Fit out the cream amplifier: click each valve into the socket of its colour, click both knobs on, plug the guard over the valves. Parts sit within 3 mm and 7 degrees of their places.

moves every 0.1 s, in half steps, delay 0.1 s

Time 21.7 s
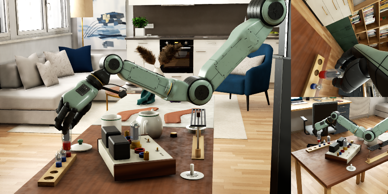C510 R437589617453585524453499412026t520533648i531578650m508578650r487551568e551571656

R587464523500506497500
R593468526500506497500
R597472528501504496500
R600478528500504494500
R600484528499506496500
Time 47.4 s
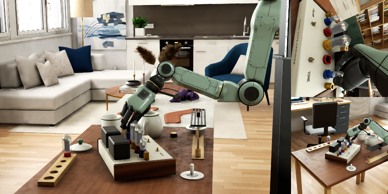C510 R485606672456586527452503412015t519538648i530571649m508573650r487552568e603574678

hold
R499510501t502526490i499489496m499486493
R499514501t503528490i499488496m499485493
R500520500t503529489i498487496m499484493
R500526500
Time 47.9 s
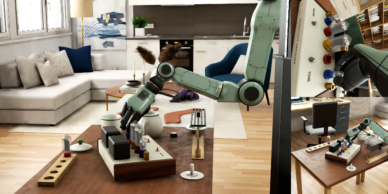C510 R484607672456585527452503412014t518538648i531570649m507573650r487552568e604574678

R503530500i498489496
R504534501t506529489i498488495m500484493
R501528501
hold
hold
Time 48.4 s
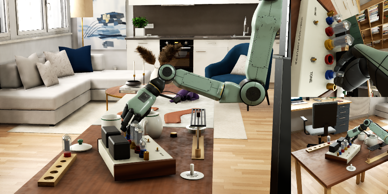C510 R485609672455585527452503412013t517538648i531568649m508572649r487552568e605574678

R499518501
R499510501t504523493i498492497m500489496
R499506501t501508498i499497499m500496499
R499504501t499500500i500500499m499500500
R499502501t499500500i500501500m500501500
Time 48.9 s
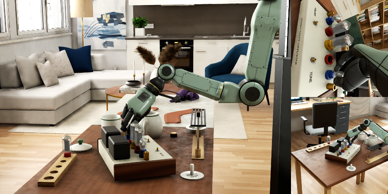C510 R485608672456586527452503412016t517536648i531570649m508573650r487552568e604575678

Rt500500499
Rt500500499i500501500m500501499
R499502501t500497500i500502500m500503500
Rt501493500i500509500m500508500r500498503
Rt502492501i500513501m500509501r500497507
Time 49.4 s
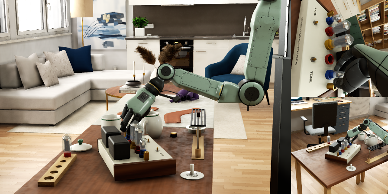C510 R485609672456586527452503412024t517533648i531574649m508577650r487552568e604574678

Rt502496500m500506500r500497508
R500498500i500504501r500498507
R501488499t501501500r500499505
R500474500
R500462500r500500502
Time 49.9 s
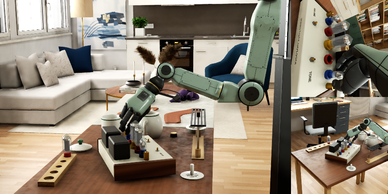C510 R485606672456586527452503412035t519529648i531583650m508583650r487548578e603574678

R497452500t500498500i500502500m500502500
R489454497500502500500t500494500i500506500m500506500
R475460494t500494500i500506500
R453468487500504500500
R432472480499506501500i500502500
